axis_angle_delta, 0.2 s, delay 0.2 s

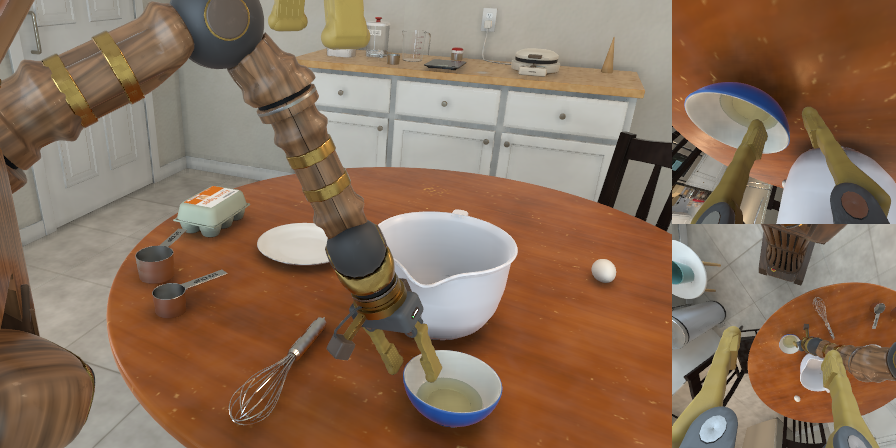R 359 66 517, 0 0 -100, 0 100 0, 100. L 565 215 53, 42 -6 -91, -48 83 -28, 46. Camera 206 -338 553, 36 84 -41, 92 -39 3

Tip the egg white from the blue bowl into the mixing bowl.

right position: 0.0 0.0 0.0; rotation: 0.78 -0.62 0.06 0.1
left position: 0.1 0.0 0.0; rotation: -0.35 -0.36 0.86 0.3; gripper: 0.2
